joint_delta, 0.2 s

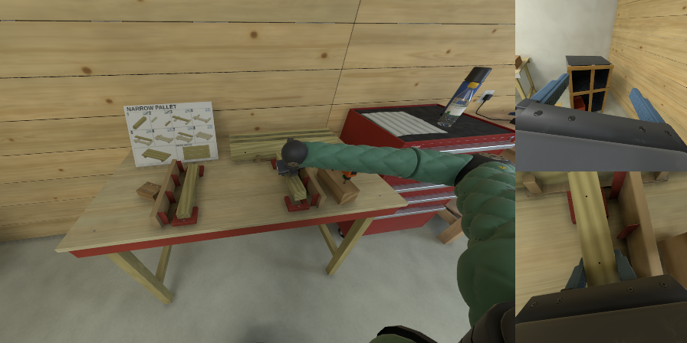R joints 76 56 -85 127 -134 89 68, 709 -243 60, 52 -17 -84, 0 -98 20, 45. L joints 128 21 66 137 -36 -93 65, 109 850 479, 42 91 -7, 90 -42 -10, 110. Torso joints 602. Base. Head -9 39. Camera 144 -13 551, 76 -12 -64, -16 -99 0

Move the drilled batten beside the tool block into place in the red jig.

R499500500501498500501490 B500500500
